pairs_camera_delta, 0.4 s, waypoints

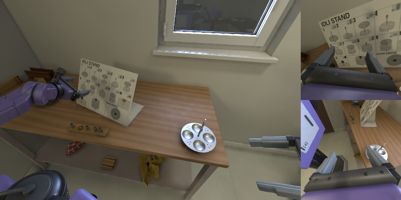R 267 154 312, -76 20 62, 32 -71 63, 94. L -367 -73 659, 21 -23 95, 77 64 -1, 94. Base. Head 27 41. Camera 1413, 0 -75 -66

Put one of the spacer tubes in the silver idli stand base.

R: position x=+0 y=+0 z=-1 | L: position x=-52 y=+91 z=-15 rotation rx=-27.7 ry=-6.9 rz=-25.2 | base forward=+0 left=+0 turn_left=+0.0
